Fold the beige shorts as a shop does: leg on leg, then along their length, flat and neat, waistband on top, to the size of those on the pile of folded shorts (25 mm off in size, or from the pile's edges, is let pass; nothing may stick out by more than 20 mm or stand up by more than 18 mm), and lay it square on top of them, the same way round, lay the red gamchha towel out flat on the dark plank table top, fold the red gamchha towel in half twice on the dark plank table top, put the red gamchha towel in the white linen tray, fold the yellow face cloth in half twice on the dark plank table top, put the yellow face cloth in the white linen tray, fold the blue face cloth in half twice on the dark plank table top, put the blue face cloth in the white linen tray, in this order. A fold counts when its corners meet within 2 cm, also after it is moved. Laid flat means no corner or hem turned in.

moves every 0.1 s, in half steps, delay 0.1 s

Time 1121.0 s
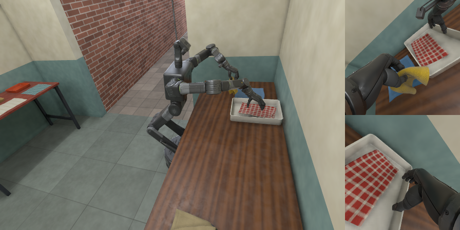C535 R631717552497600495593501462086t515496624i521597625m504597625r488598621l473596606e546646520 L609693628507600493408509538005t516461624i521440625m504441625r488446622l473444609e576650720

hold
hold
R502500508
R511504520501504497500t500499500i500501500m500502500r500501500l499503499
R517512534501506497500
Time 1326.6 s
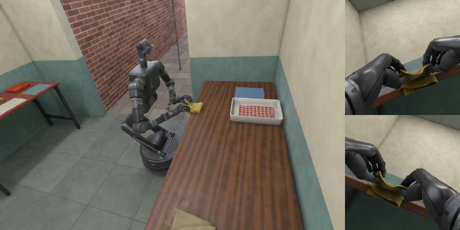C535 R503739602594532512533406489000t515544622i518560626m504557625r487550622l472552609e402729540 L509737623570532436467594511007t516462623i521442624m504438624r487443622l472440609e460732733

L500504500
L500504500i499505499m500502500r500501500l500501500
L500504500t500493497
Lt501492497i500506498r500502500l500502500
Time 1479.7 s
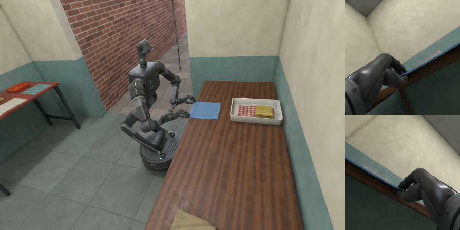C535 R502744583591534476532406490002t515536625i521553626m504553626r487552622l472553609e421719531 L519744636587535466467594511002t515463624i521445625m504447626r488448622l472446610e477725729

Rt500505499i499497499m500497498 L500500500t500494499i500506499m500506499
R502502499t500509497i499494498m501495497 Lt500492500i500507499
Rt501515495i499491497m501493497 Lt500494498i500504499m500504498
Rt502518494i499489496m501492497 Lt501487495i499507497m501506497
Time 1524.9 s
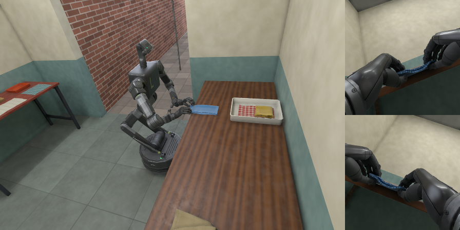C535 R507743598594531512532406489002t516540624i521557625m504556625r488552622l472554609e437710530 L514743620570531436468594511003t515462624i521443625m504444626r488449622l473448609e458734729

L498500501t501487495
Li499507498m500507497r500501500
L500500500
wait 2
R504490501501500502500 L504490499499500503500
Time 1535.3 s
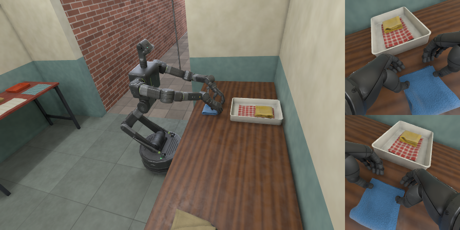C535 R561732579501591541594513469042t515519624i521575626m504575625r487576622l472578610e468662538 L570732602477591466405487530042t515482624i521425625m504425626r487424622l473422609e511698689

R490464503t500498500i500502500m500502500r500502500l500502500e494474496 L490464503t500502500i500498500m500498500r500498500l500498500
R489468504t500496500i500503500m500503500r500503500l500503500 L490466503t500504500i500497500m500497500r500497500l500497500
R491472505 L490474503t500502500
L494484502
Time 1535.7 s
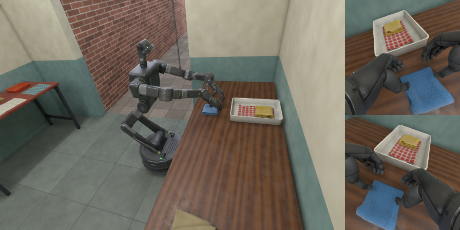C535 R560726580501591541594513469049t515515624i521579626m504579625r487579622l472581610e466657537 L568726602477591466405487530049t515485624i521421625m504421626r487421622l473418609e512696690

R496492501r500501500
hold
hold
hold
L495494518499500496500
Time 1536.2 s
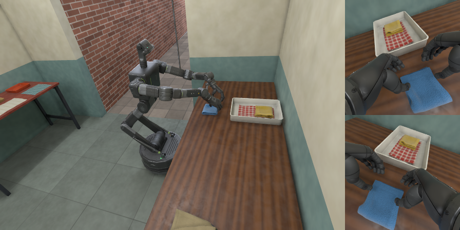C535 R560725580501591541594513469051t515514624i521579626m504580625r487580622l472582610e466656536 L568725602477591466405487530050t515486624i521421625m504420626r487420622l473418609e512696690

R498496501 L492490539498500492500
R498496501498502501500 L490488564496500487500
R497494503498504501500 L483486577495500485500m500501500l500501500
R495494504496506501500 L481484582494500483500
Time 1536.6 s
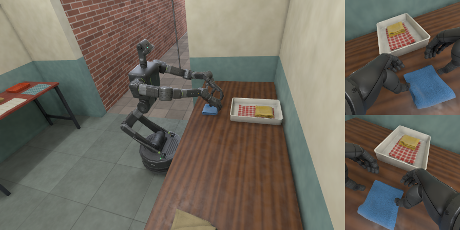C535 R560725580501591541594513469051t515514624i521579626m504580625r487580622l472582610e466656536 L567724608481592464405492530050t515486624i521421625m504420626r487420622l473418609e511698698

R494494502496506501500 L477486579494502481500
R496496501496506501500 L472490568493502479500
R496498501496508501500 L467494559493500479500t500499500i500501500r500501500
R493498504494510502500 L461496548493500479500e464510575
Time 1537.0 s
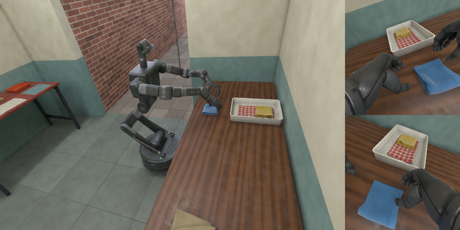C535 R559724580502592539593513465051t515514624i521579626m504580625r487580622l472582610e466654537 L564721624493592461405506530050t515486624i521421625m504421626r487420622l473419609e506701716

R492498507493512504500 L457498543493500479500
R490498509491516505500 L452502541493502479500
R489498512491520505500 L450504540493500477500t500499500m500501500
R487500517487522506500 L447504538493500477500
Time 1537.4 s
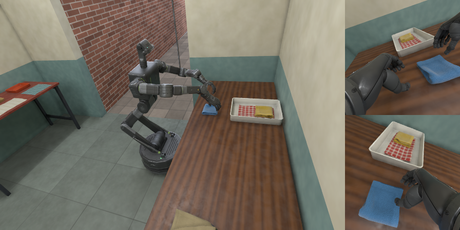C535 R558724581503594535589513457051t515514624i521579626m504580625r487580622l472582610e468651539 L556721633507590456407522530049t515485624i521421625m504421626r487421622l473419609e498704731

R487500519485526507500 L443504538492500475500
R486500521485528507500 L442506536492502475500
R486500521485528507500 L442508534492502475500i500501500r500501500l500501500
R486500521484528507500 L443510531492500475500
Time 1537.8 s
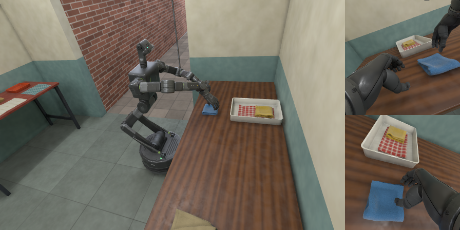C535 R556725584504597526580513441051t515514624i521579626m504580625r487580622l472582610e471647546 L546722640522585451412538528047t515485624i521421625m504422626r487421622l473419609e486707743

R486502521484530509500e523506545 L440512528491500473500
R484504522486528509500e524520541 L441512526491500473500
R486504521486526509500e524528541 L444512522491500473500
R487502519487524506500 L447512519491500473500
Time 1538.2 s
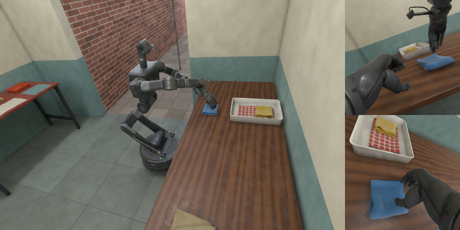C535 R553726588502599515566510425051t515514624i521579626m504580625r487580622l472582610e476648554 L535724646536577447420555525047t515485624i521422625m504422626r487422622l473419609e471710751

R489504518489522506500 L446516516491500473500e402536509
R489506516489520506500 L447520511491500473500e389544494
R490506516489518506500 L447524505491500473500e371556473
R492508515491516505500 L449530500491500473500
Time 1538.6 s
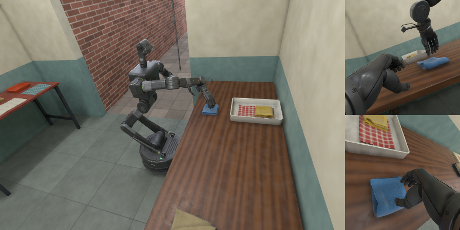C535 R551727592500600507553506416051t515514624i521579626m504580625r487580622l472582610e480651563 L526727649548566442432570522047t515485624i521422625m504422626r487422622l473419609e451717753

R492510513493516504500e513524534 L450536495491500473500
R493508511492512502500e508522525 L458536493494500477500
R494506508494510502500e507520521 L464534493496500482500
R496506508494508502500e504516520 L470532491497500484500
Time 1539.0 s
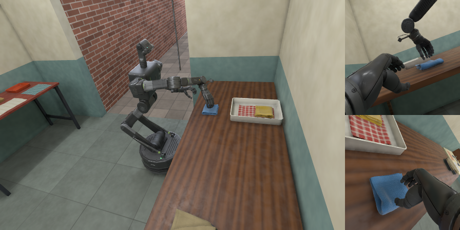C535 R550729595497600501544502410051t515514624i521579626m504580625r487580622l472582610e482654569 L517733649559553439445582517047t515484624i521422625m504422626r487422622l473419609e419731735

R496506508497508503500 L472528490495500485500e412506358
R496508508497508503500e505520515 L473524488495500485500e445496402
R498504507e503518510 L478516490496500489500
R497502503498502501500
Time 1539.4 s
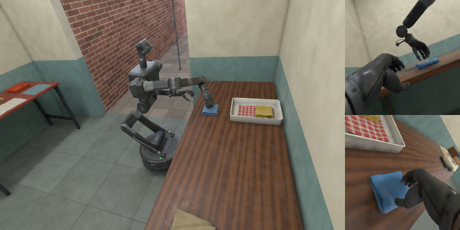C535 R549730596495600499539500408051t515514624i521579626m504580625r487580622l472582610e483657573 L511739648564545438453587515047t515484624i521422625m504422626r487422622l473419609e398734707

L497500497
hold
hold
hold
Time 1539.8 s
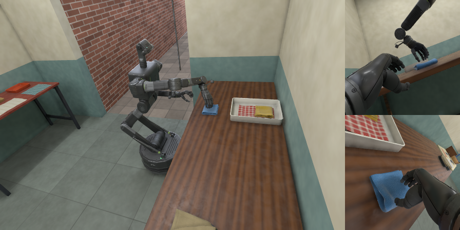C535 R549731597495600498538500407051t515514624i521579626m504580625r487580622l472582610e483659573 L510740647565543437456588514047t515484624i521422625m504422626r487422622l473419609e396733703

hold
R501500497
L501498497
R501500497
L499498498
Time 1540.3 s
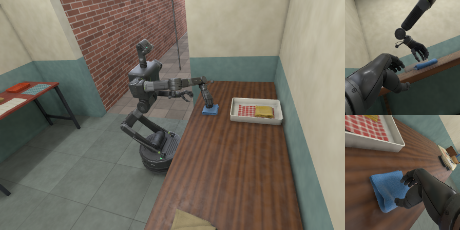C535 R549731597495600498538500407051t515514624i521579626m504580625r487580622l472582610e483659573 L510740647565543437455588514047t515484624i521422625m504422626r487422622l473419609e396733703

R499498498
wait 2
R499500498
R499504498e501512497
R499508498e501518496
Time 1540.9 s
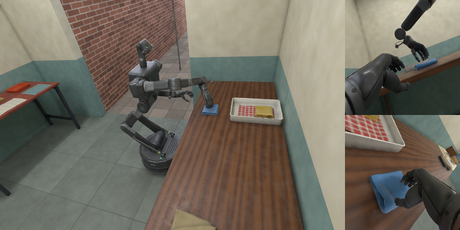C535 R549731596495600498538500407051t515514624i521579626m504580625r487580622l472582610e483659573 L510740647565543437455588514047t515484624i521422625m504422626r487422622l473419609e396733703

R499510498e498520492
R499508498e499518496
R497510499e499518496
R498510501e499520498
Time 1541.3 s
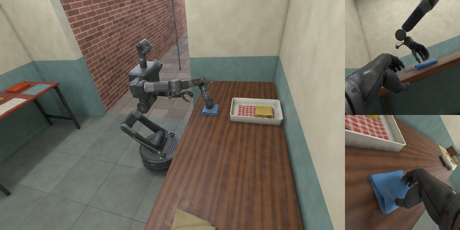C535 R549732596495600498538500407051t515514624i521579626m504580625r487580622l472582610e483663572 L510740647565543437455588514047t515484624i521422625m504422626r487422622l473419609e396733704

R500510500e499520498
R500510500e499518498
R499512498e496518495
R497510499e499518498
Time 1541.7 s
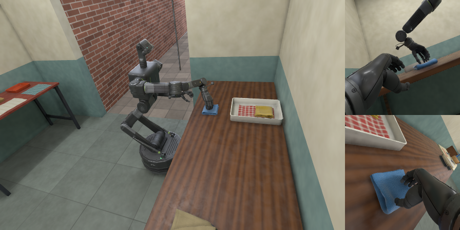C535 R549735596495600498538500407051t515514624i521579626m504580625r487580622l472582610e483666572 L510740647565543437455588514047t515484624i521422625m504422626r487422622l473419609e397734704

R499508498e497518499
R498510501e497520499
R500510500e497520499
R499512498e497520499
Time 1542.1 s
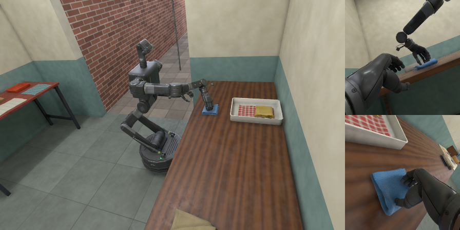C535 R549737596495600498538500407051t515514624i521579626m504580625r487580622l472582610e483670572 L510740647565543437455588514047t515484624i521422625m504422626r487422622l473419609e396733704

R499510498e497518499
R499510498e497518499
R499498498e500500500
R499496498m501500500
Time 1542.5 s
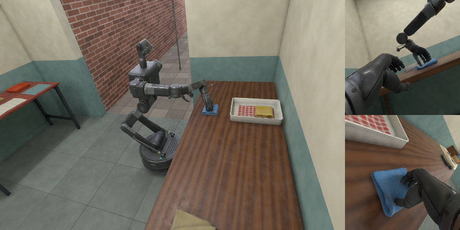C535 R549739596495600498538500407051t515514624i521580626m504580625r487580622l472582610e482673571 L510740647565543437455588514047t515484624i521422625m504422626r487422622l473419609e396733704

hold
Ri500501499
R500500500
Rm500501500
hold
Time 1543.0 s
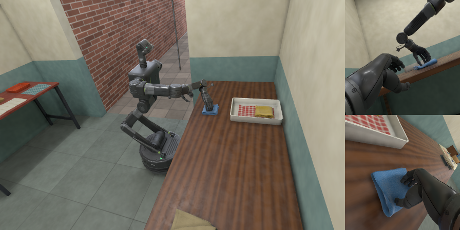C535 R549738596495600498538500407051t515514624i521580625m504580625r487580622l472582610e482673571 L510740647565543437455588514047t515484624i521422625m504422626r487422622l473419609e396733703

R500502500502496499500
R498504501502492499500i499500501
R497504499500484500500m500500501e493514479
R499504498500474500500
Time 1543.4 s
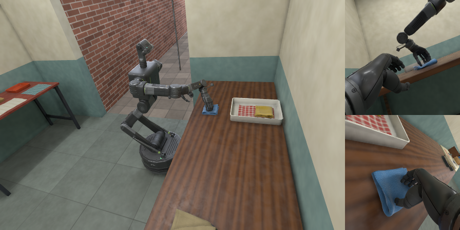C535 R549738596495600498541500409051t515514624i521581625m504580625r487580622l472582610e482673571 L510740647565543437455588514047t515484624i521422625m504422626r487422622l473419609e396733703

R499502498500470500500t499499500i500499500
R499502498500468500500i501499500
R498502501500468500500m500501500
R500502500500468500500
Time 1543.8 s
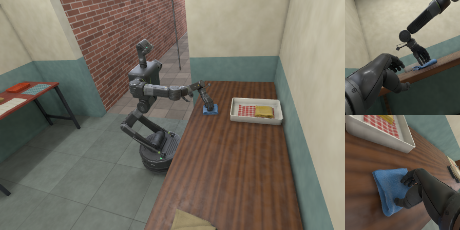C535 R549738596496600497558500419051t516514624i521580625m504579626r487580622l472582610e481674565 L510740647565543437456588514047t515484624i521422625m504422626r487422622l473419609e397733704

R498502501502466499500
R497502499502466499500
R497502499500468500500
R498502501500468500500
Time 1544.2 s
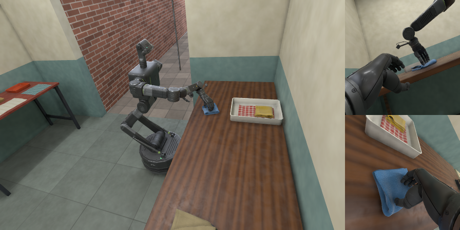C535 R549738596497600496574500433051t515514624i521580626m504579625r487580622l472582610e479673559 L510740647565543437456588514047t515484624i521422625m504422626r487422622l473419609e397733704

R498502501500468500500t498500501
R498502501500466500500
R496502499500466500500
R496502499500468500500t499499500e487492473
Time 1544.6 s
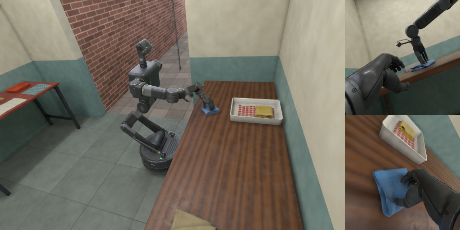C535 R548738597498600495587499451051t515514625i521580626m504580625r487580622l472582610e477672554 L510740647565543437456588514047t515484624i521422625m504422626r487422622l473419609e397733704

R496502499500468500500i501499500m500501500
R496502501500468500500t499499499
R494504502501468502500
R494502502501468502500
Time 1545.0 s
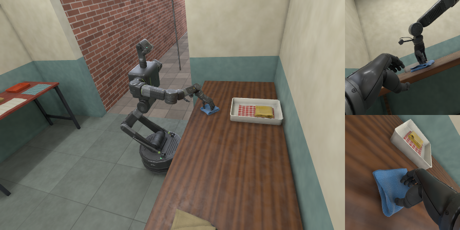C535 R548738597499600495595499470051t515514625i521579626m504580625r487580622l472582610e474671549 L510740647565543437456588514047t515484624i521422625m504422626r487422622l473419609e396733703

R494502502500468500500
R494502502502468499500
R494502502502466499500e489492478
R494502502500466500500t499498500
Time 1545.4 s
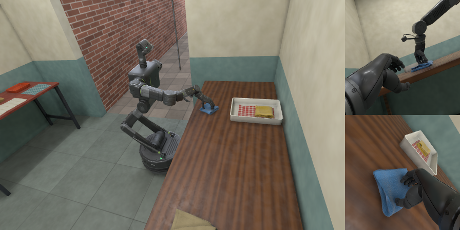C535 R547738597500600495600500491051t515514624i521579626m504580625r487580622l472582610e472671544 L510740647565543437456588514047t515484624i521422625m504422626r487422622l473419609e396733703

R492502502500468500500
R492502502501468502500i500500499
R492502502501468502500t500499500m499501500
R492502502500468500500
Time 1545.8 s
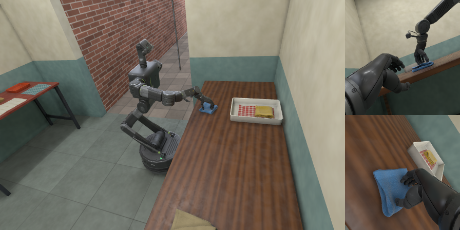C535 R546738598501600495599500513051t515514624i521579625m504580625r487580622l472582610e469669541 L510740647565543437456588514047t515484624i521422625m504422626r487422622l473419609e397733704

R492502502500468500500m500501500
R490502503500468500500i500500501
R490502503500468500500
R490502501500468500500e492490490
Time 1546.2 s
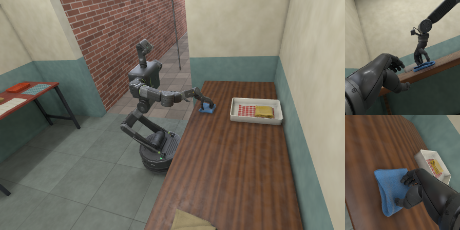C535 R544738599502600495594500533051t515514624i521580625m504580625r487580622l472582610e468669538 L510740647565543437456588514047t515484624i521422625m504422626r487422622l473419609e397733704

R490502501500468500500
R490502503500466500500
R490502503501466502500
R490502503501468502500t500498500
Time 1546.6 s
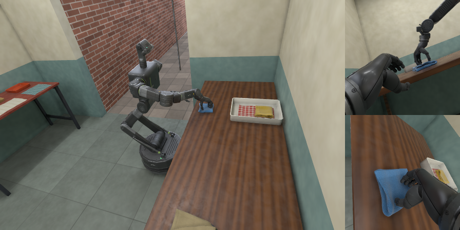C535 R542738599503600496585499553051t515514624i521580625m504580625r487580622l472582610e466667536 L510740647565543437456588514047t515484624i521422625m504422626r487422622l473419609e396733703

R489502504500468500500
R489502504500468500500m501500500
R487502504500468500500t500498501m501500501
R487502504501468502500
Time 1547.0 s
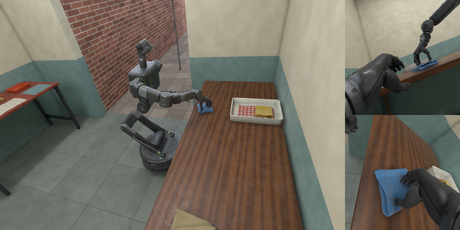C535 R541738600504600497572499570052t515514624i521580625m504580625r487580622l472582610e465668535 L510740647565543437455588514047t515484624i521422625m504422626r487422622l473419609e396733703

R487504504501468502500i499500500
R487504504500466500500t500499500
R485502505500466500500
R485502505498468501500e501512504
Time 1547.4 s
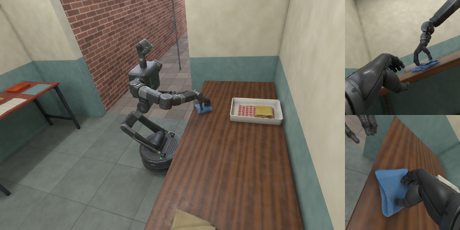C535 R538738601505600498555499584051t515513625i520580625m504580626r487580622l472582610e465672535 L510740647565543437455588514047t515484624i521422625m504422626r487422622l473419609e396733703

R485502505499468503500t500499500i501500500e504510507
R485504507501468502500m500500499e505512509
R485504507501468502500i501501500
R485502507500466500500i501501500
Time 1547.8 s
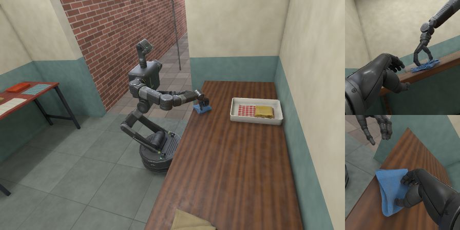C535 R536738602505600499536499593051t515513625i521579625m504580625r487580622l472582610e465674536 L510740647565543437456588515047t515484624i521422625m504422626r487422622l473419609e397733704

R483502506500466500500m499500500
R483502506500468500500t501500499
R483502506498468501500
R484502508498468501500
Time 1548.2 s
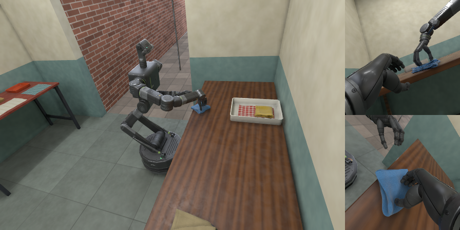C535 R533738603506600500515499599051t515513624i521579625m504580625r487580622l472582610e466677538 L510740647565543437455588514047t515484624i521422625m504422626r487422622l473419609e396733703

R482502508501468502500m500500501
R482502508501468502500
R482502508501466502500t500501500
R482502508498466501500i500502500
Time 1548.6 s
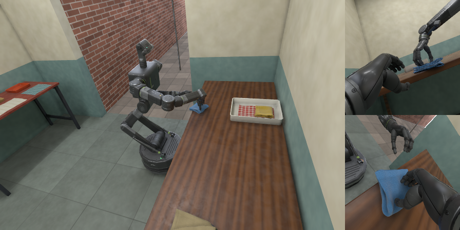C535 R529738605505600501494499600051t515513624i521579625m504579626r487580622l472582610e467679540 L510740647565543437455588514047t515484624i521422625m504422626r487422622l473419609e396733703

R481502506500468500500t500501501m501501500e511498513
R480502509500468500500
R483502506500472500500
R485502505498476501500
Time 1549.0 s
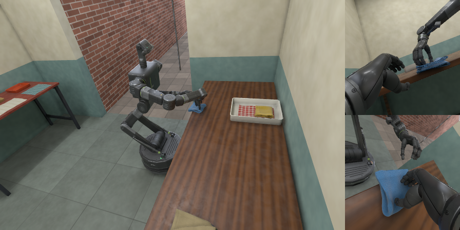C535 R526738606505600502473500596051t515514625i521580625m504580625r487580622l472582610e469679543 L510740647565543437455588514047t515484624i521422625m504422626r487422622l473419609e397733704

R490502503499484503500
hold
hold
R498502501500500500500m500501500
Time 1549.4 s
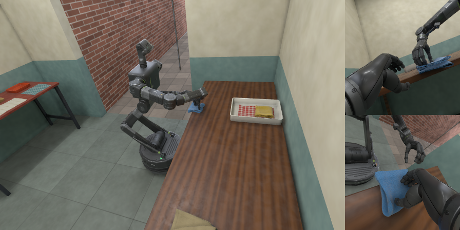C535 R525738607504600502464500593051t515514625i521580625m504580625r487580622l472582610e470679545 L510740647565543437455588514047t515484624i521422625m504422626r487422622l473419609e396733704

Ri501501501
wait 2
R500504500500498500500
R499504498500494500500
R500504500500492500500i500501499
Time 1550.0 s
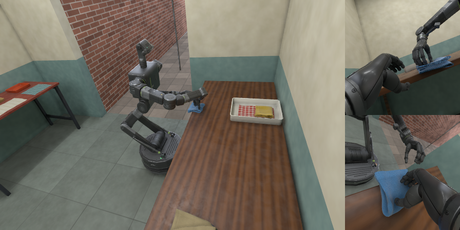C535 R525738607505600502464499593051t515514625i521580626m504580625r487580622l472582610e470679545 L510740647565543437455588514047t515484624i521422625m504422626r487422622l473419609e396733704

R502504499498490501500
R502504499498488501500t500501499
R502502499500488500500m499501500
R501502497500490500500
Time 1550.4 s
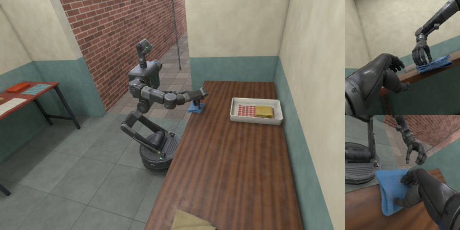C535 R525739607504600502458500591051t516515624i521580625m504580625r487580622l472582610e472679547 L510740647565543437456588514047t515484624i521422625m504422626r487422622l473419609e396733704

R501504497t499499500
R501502497498496501500
Rt498499501m500500501
Rt498499501i500499501
